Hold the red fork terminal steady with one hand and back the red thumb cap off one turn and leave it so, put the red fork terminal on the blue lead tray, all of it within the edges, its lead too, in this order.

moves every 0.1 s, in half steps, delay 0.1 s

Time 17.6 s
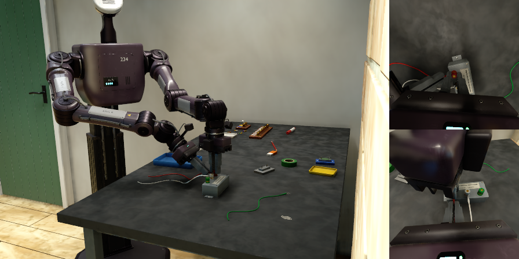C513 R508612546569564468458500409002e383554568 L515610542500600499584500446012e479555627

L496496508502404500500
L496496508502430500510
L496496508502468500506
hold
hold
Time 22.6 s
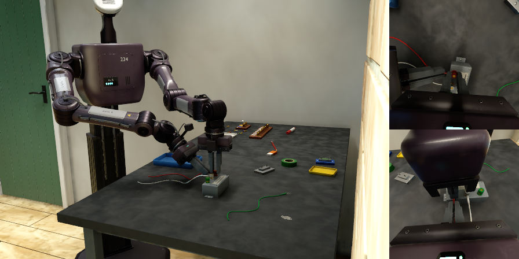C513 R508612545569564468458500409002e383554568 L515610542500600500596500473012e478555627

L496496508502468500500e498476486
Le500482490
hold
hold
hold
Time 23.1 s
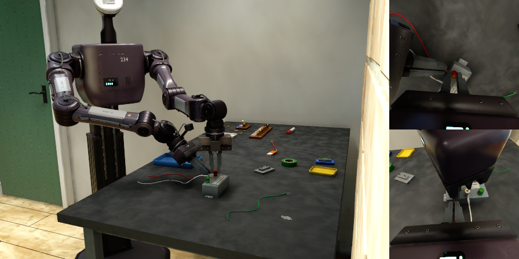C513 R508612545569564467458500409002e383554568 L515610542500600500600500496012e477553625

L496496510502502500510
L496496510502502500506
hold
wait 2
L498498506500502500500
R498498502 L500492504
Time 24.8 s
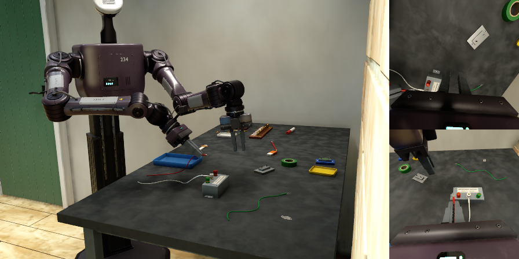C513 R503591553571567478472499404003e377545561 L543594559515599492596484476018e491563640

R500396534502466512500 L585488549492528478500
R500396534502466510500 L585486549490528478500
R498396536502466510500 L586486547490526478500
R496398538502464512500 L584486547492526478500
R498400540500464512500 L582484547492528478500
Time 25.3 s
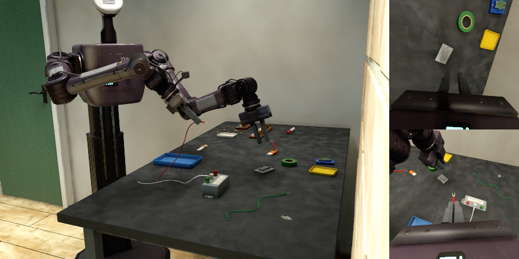C513 R503565561568573499500498400003e383532559 L565591571530593480583464457018e494568649

R499414554500464510500e546420510 L584484547490528478500
R503436578500466508500e536420514 L583484549490526478500e508498508
R507460594500468506500e528424516 L582482547490526476500
R509484602500472504500e528450518 L580482545490526476500
R509500606500474504500e536478522 L576484545492526478500
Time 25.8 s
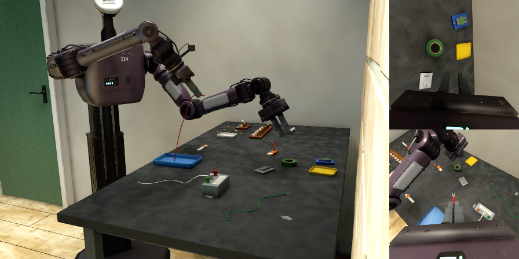C513 R504545581557579521535499407003e394508562 L592586585542582461557443441018e497570654

R511506608500474502500e538482524 L570484539492528478500
R511508600498476502500e538484526 L560486535490528478500
R509504590498480502500e538488528 L552484531490526478500
R505504578500482502500 L542486524492526478500
R503502564500486500500 L536486520490526478500
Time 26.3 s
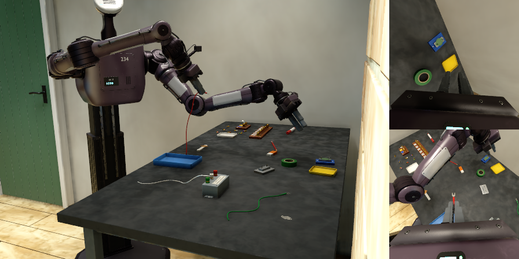C513 R508547609549581532555500417003e404504569 L610583595545569443527429435018e504564656

R501502548500490500500 L526490514492524480500
R500500536500492500500 L516492510494518484500
R500500522500494500500 L508492508496512490500
R498498510
R496498502
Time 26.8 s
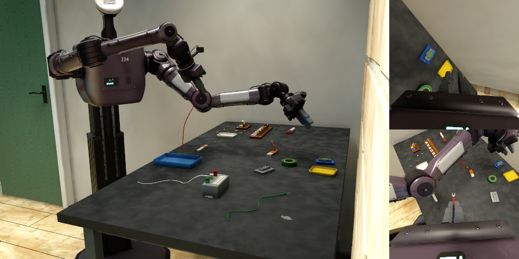C513 R509548619546582536562500421003e408504572 L616581598543559432504423436018e508561658

hold
L496498500
hold
hold
L496496502
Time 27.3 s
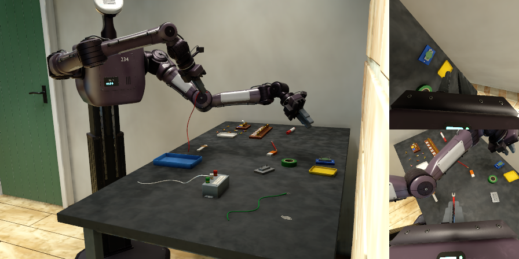C513 R509548619546581536562500421003e408504572 L616582598543559432505423436018e508561658

hold
L492494502
L492494502
hold
L494496502
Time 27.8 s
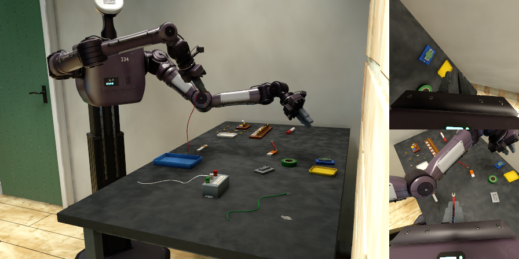C513 R509548619546582536562500421003e408504572 L616581598543559432505423436018e508561658

hold
hold
hold
hold
hold
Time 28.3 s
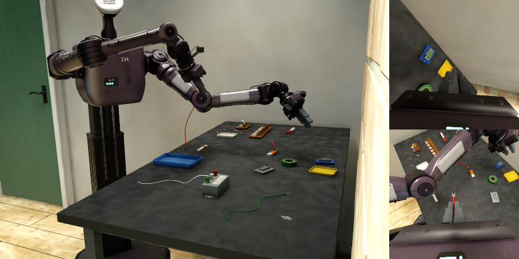C513 R509548619546582536562500421003e408504572 L616581598543559432505423436018e508561658

hold
hold
hold
hold
hold
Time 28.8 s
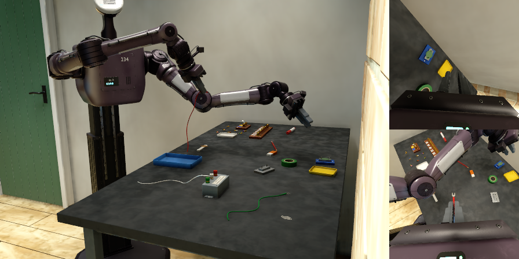C513 R509548619546582536562500421003e408504572 L616581598543559432505423436018e508561658

hold
hold
hold
hold
hold
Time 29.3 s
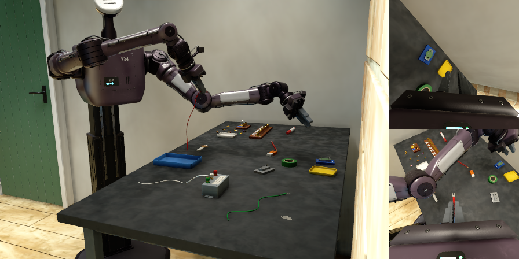C513 R509548619546582536562500421003e408504572 L616581598543559432505423436018e508561658

hold
hold
hold
hold
hold
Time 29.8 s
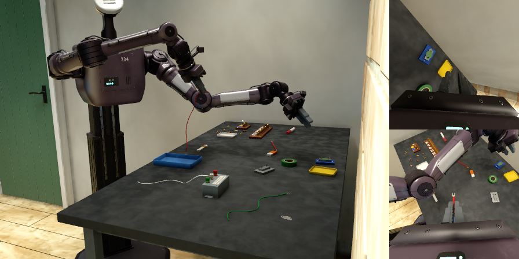C513 R509548619546582536562500421003e408504572 L616581598543559432505423436018e508561658

hold
hold
hold
hold
hold
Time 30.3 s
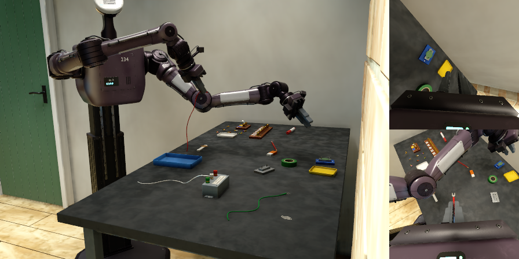C513 R509548619546582536562500421003e408504572 L616581598543559432505423436018e508561658

hold
hold
hold
hold
R496518498
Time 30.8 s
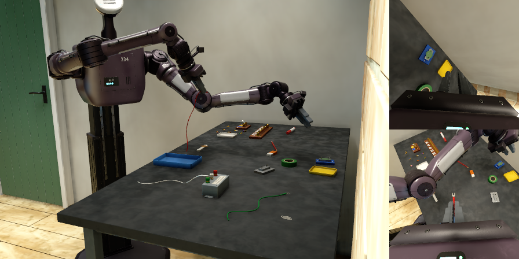C513 R509548619546582536562500421003e408504572 L616581598543559432505423436018e508561658

R496538496
R498546494500502500500
R500544492500504500500
R500542494
R500540496500502500500
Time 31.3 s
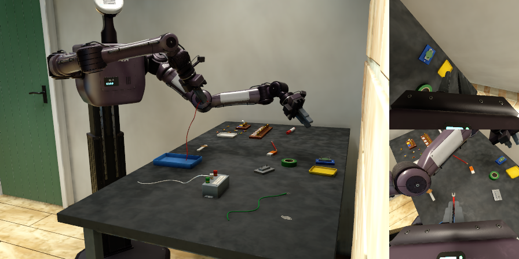C513 R510559617546582535561500421003e407509571 L616581598543559432505423436018e508561658

R498538498
R494538500
R490536498500502500500
R486538494
R482540492500502500500
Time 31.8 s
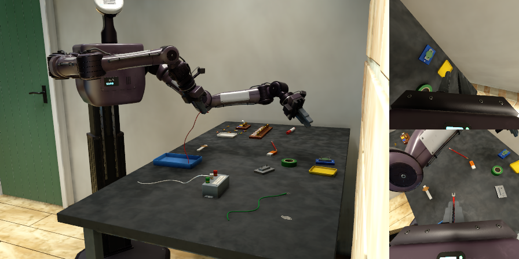C513 R509570616546582534560500420003e406515570 L616581598543559432505423436018e508561658

R476546490500502502500
R472550488502504502500
R468554486502504500500
R464558484498504498500
R464560484498504498500
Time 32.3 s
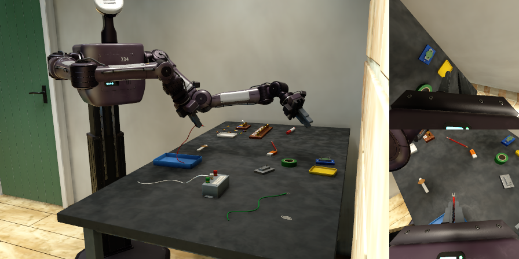C513 R503584613546582533557501418003e401523566 L616581598543559432505423436018e508561658

R462560486496506498500
R462560486494506496500
R466560488494504496500
R470558492494504496500
R476554494494506496500
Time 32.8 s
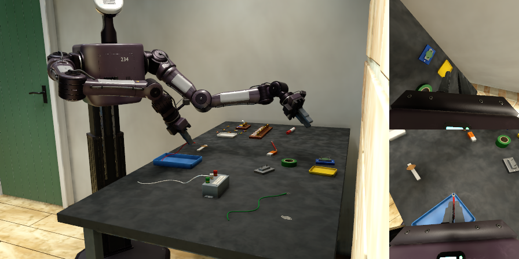C513 R494601609550582527553496415003e391532562 L616581598543559432505423436018e508561658

R480550498496506498500
R488542502500506500500
R496536502504508502500
R502532504506508502500
R506526506506508502500
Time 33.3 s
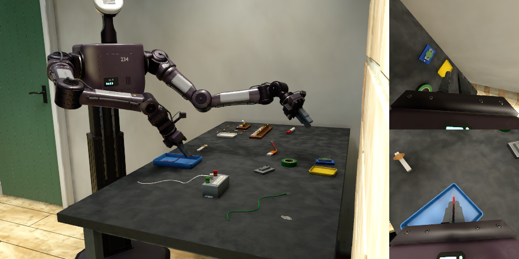C513 R491615608552582524547496412002e388540563 L616581598543559432505423436018e508561658

R506520508506506502500
R504514506504504502500
R500508502
hold
hold
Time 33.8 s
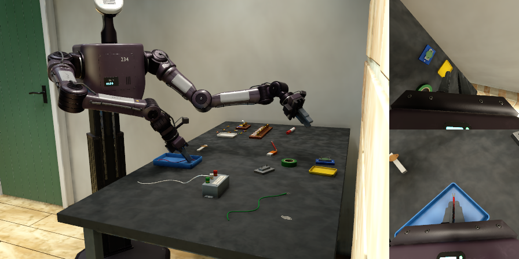C513 R493619609552582525544500410002e389543565 L616581598543559432505423436018e508561658

hold
R498498500500500500531
hold
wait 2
R496498502
hold
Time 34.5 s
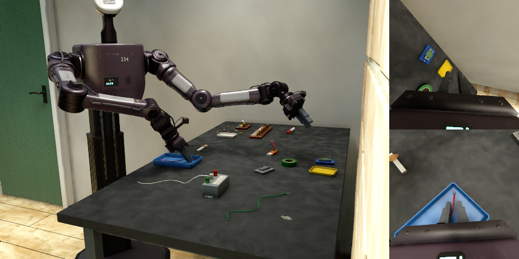C513 R493619609551582525544500410021e389543565 L616581598543559432505423436018e508561658

hold
hold
R496494500
R496484500
R494470498
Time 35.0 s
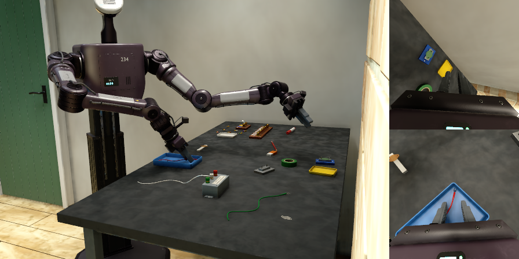C513 R493617609551582525544500410033e389542564 L616581598543559432505423436018e508561658

R490456498
R488442496
R486432496
R484426494
R484424494
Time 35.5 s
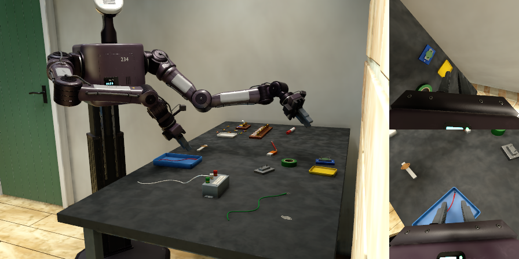C513 R490601608552582525544499410033e386535560 L616581598543559432505423436018e508561658

R486432496
R488448496
R492468498
R494486500
hold
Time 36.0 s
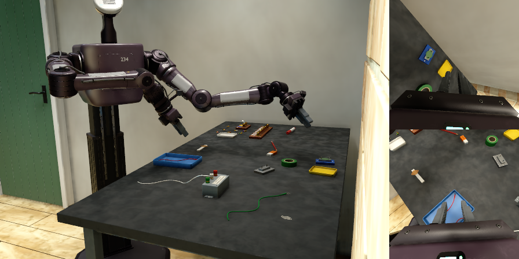C513 R488589607551582525544500410033e384529558 L616581598543559432505423436018e508561658

hold
hold
hold
hold
hold
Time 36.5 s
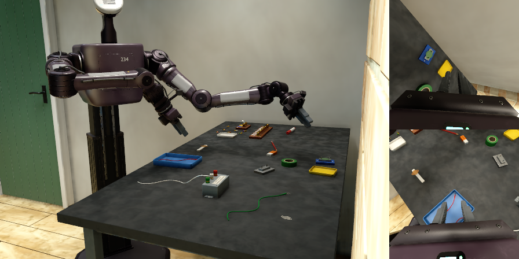C513 R488589607551582525544500410033e384529558 L616581598543559432505423436018e508561658

hold
hold
hold
hold
hold
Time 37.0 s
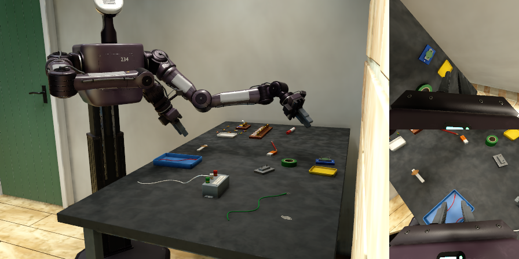C513 R488589607551582525544500410033e384529558 L616581598543559432505423436018e508561658

hold
hold
hold
hold
hold
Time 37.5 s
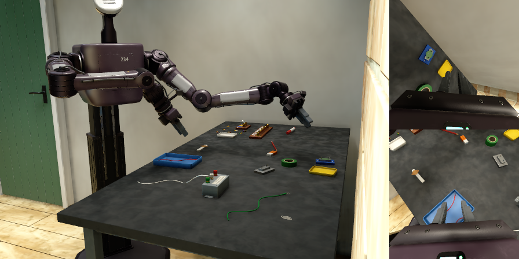C513 R488589607551582525544500410033e384529558 L616581598543559432505423436018e508561658

done
